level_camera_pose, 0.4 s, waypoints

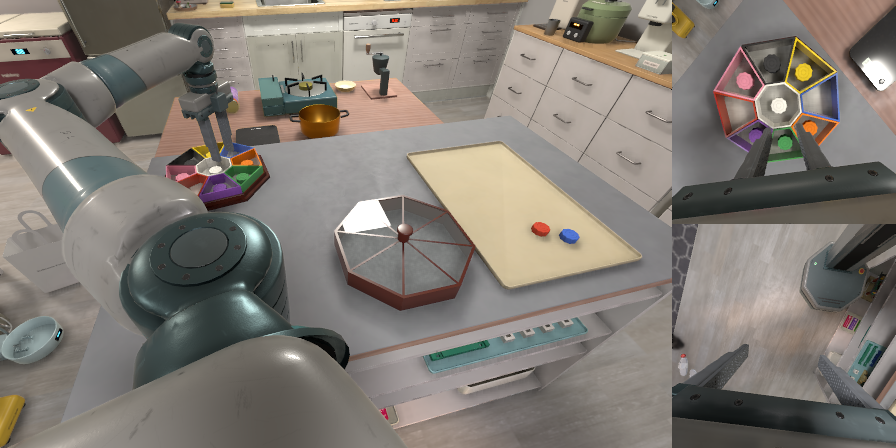R 526 241 -250, 0 100 0, -47 0 88, 128. L -306 442 735, 0 100 1, 38 0 92, 45. Base. Head 62 44. Camera 536, 0 70 72, 100 0 0
R632560187500600500453500588128 L423610434500600501538500592045 B500500500 E500500

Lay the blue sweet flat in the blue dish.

R632560188500600500453500588128 L464610423500600500537500593045
